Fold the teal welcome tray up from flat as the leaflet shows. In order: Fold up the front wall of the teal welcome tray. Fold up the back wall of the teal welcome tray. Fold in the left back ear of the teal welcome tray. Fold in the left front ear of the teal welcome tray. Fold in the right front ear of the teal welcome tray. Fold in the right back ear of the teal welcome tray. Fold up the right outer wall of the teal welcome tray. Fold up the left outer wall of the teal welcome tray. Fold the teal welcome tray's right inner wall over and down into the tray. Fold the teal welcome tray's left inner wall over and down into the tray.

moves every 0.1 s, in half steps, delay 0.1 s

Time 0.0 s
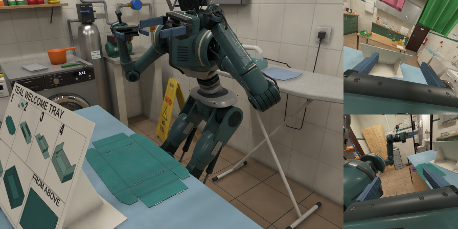C525 R459544568551507414414500449110e439610645 L485526450415507448448486584110e573583459

hold
B500501500
B500504501
B501507502
B501511503
B501514503
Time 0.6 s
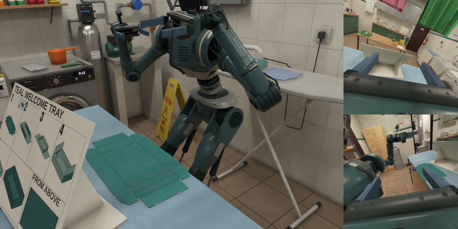C525 R460544565551507414414500449110e440610642 L486526448415507448448486584110e574583457

B501518504
B501521505
B502524505
B502526506
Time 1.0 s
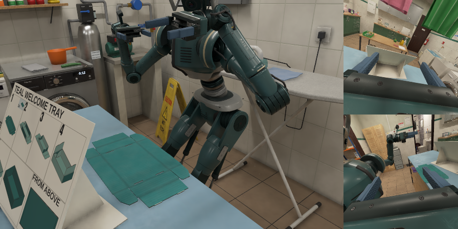C525 R463544558552507415415500448110e442610635 L490526441415507447447486584110e578583452

B502529507
B502532508
B502534508
B502535508
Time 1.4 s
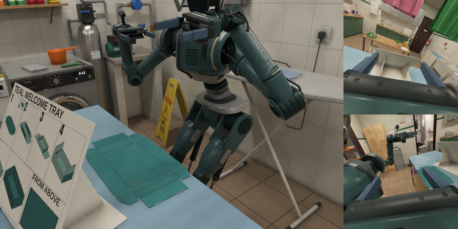C525 R470544543554507416416500446110e447610618 L499526427417507445445486582110e588583438

B502536508
B502537509
B503538509
B503539509
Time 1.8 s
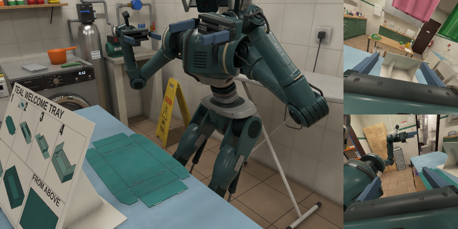C525 R476544529556507418417500444110e452610605 L509526413418507443443486581110e596583428

B503540509
B502539509
B502538509
B502537509
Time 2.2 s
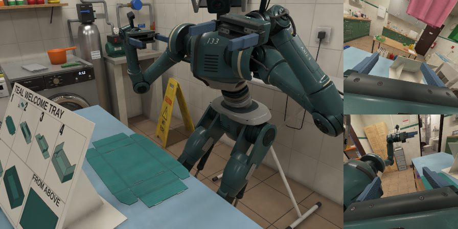C525 R486544510559507419419500441110e460610583 L522526395420507441441486579110e610583411

B502535508
B502533507
B502532507
B502530507
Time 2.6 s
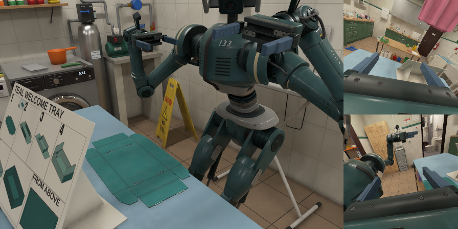C525 R494544495561507421421500439110e466610568 L533526381421507439439486578110e620583399

B502528507
B502525506
B502522505
B501519504
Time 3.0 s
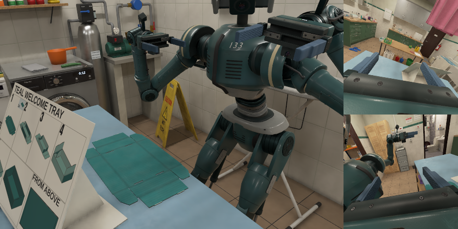C525 R500544483562507422422500438110e471610556 L541526370422507437437486577110e628583390

B501516504
B501512503
B501509502
B500505501
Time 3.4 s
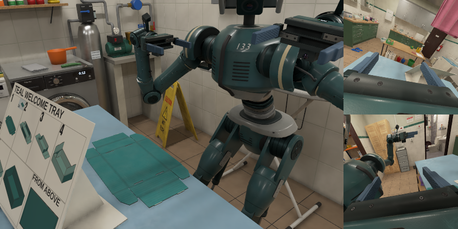C525 R504544477563507423422500437110e473610551 L546526364423507437436486576110e632583386

hold
hold
hold
hold
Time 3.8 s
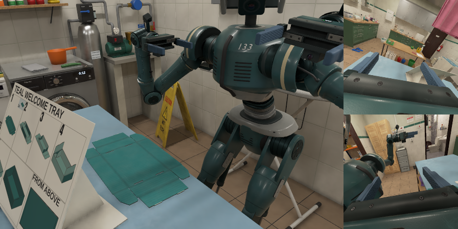C525 R504544476563507423422500437110e474610550 L547526364423507437436486576110e632583386

hold
hold
R500498500 L500498500
R500486500e500486500 L500486500e500486500
R500470500e500470500 L500470500e500470500
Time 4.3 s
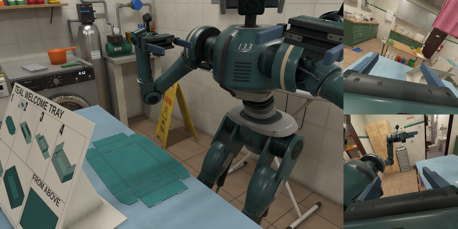C525 R504543476563507423422500437110e473608550 L547525364423507437436486576110e633581386

R500460500e500460500 L500458500e500460500
R500458500e500458500 L500458500e500458500
R500466500e503466501 L500468500e499468503
R500482500e503482501 L500484500e499484503
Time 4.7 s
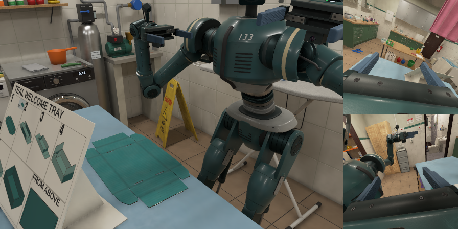C525 R504534476563507423422500437110e473600550 L547517364423507437436486576110e633573386

R500496500 L500496500
hold
hold
hold
R494502496506506500500 L469524481495490497500
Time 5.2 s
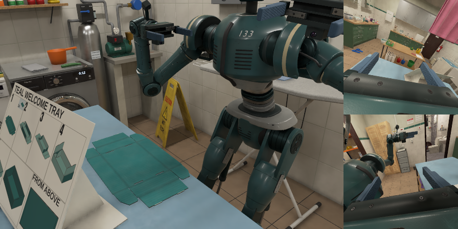C525 R504534476563507423422500437110e473599550 L547516364423507437436486576110e633573386

R488506489513514500500 L437550461489480497500
R485508486515518500500 L426564459483482506500
R486510488515518500500 L430566466478492516500e486544509
R486512488515516500500 L435562481475502521500e467588521
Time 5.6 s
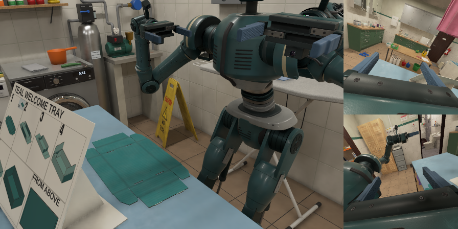C525 R502535475556512418417504444110e471596553 L536525357430502429429491570110e634569385

R485512486515516500500 L439554494476510523500
R483514487515516500500 L439556507476518523500
R483514487513516500500 L438560516476524516500
R482516485513516500500 L440564523478528509500
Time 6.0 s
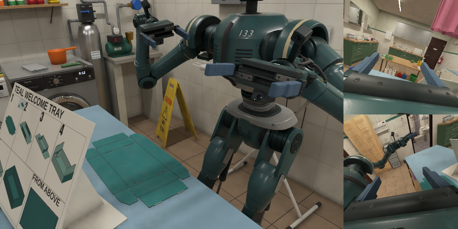C525 R499538471545523413411511457110e468591556 L521539356426475438437494577110e625594395

R481516485515518500500 L444568529478532503500
R481518487515518500500 L452566528480534498500
R481518487515516500500 L461558527484534495500
R481520485515516500500 L471554526485534492500
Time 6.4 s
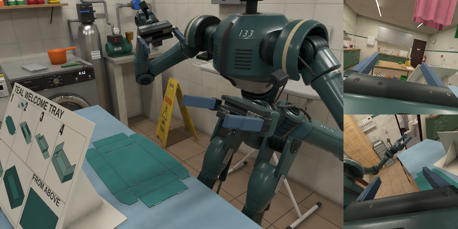C525 R495541468535530411406514468110e466587558 L511552361416467458454505589110e624600400

R478520484515516500500 L479546526486534490500
R478520484515516500500 L485542524487534487500
R479522486515516500500 L490534520489534487500
R478524484515518500500 L496530520489534487500
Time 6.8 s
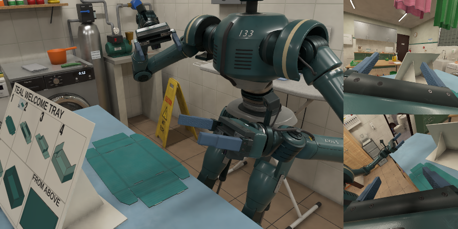C525 R491545465524540412403518481110e464583557 L505562366406470484479517596110e627596398

R476522485513518500500 L502526520489532485500
R476522485515516501500 L508522518488532483500
R476522485515516501500 L512516517488532481500e514430464
R478524484515516500500 L514516517489530480500e510430467
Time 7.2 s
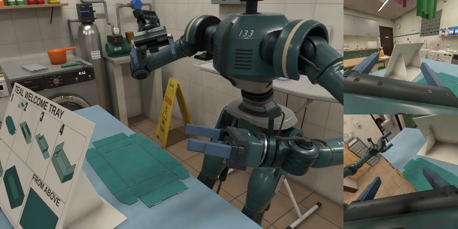C525 R485551461511551415402519498110e461579554 L506569371402483514509527596110e630581389

R476524485513516500500 L516514516489528478500e504440473
R476524483511518501500 L516516518486526477500e500448479
R474526483511520503500 L515520520486526475500e496456482
R474528483511520503500 L512522524487524473500
